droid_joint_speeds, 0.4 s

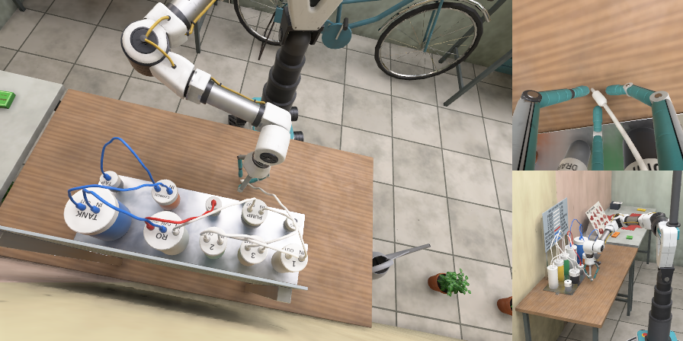R joints 73 50 -96 114 70 -86 42, 496 -245 28, -5 -15 -99, 90 42 -11, 30, tips 0 -22 199, 19 10 200, -19 11 199. Torso joints 368. Base. Camera 808 -358 909, -36 17 -92, 13 98 13

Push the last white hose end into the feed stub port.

[0.00, 0.00, 0.00, 0.00, 0.00, 0.00, 0.00, 0.86, 0.000, 0.013, 0.001, -0.012, -0.005, 0.000, 0.014, -0.009, 0.000, 0.000, 0.000, 0.000, 0.000]
